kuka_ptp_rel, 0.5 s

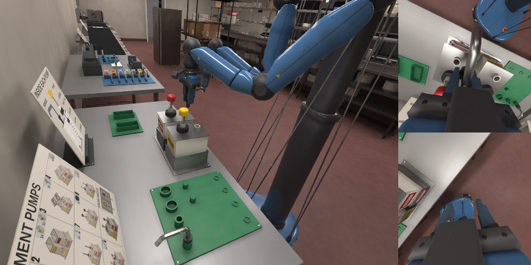R joints 23 -8 128 0 -111 -3, 373 -340 224, 15 -6 -99, -35 -94 1, 54. L joints -36 28 85 3 -111 -112, 489 -95 240, -1 -5 -100, -51 86 -4, 26. Torso joints 845. Base. Camera 591 757 589, -17 -84 -52, -99 14 9

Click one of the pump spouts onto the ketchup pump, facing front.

L: PTP_REL {A1 -1.16, A2 4.92, A3 -13.07, A4 -0.60, A5 5.19, A6 -10.22}
L: GRIP(0.0)
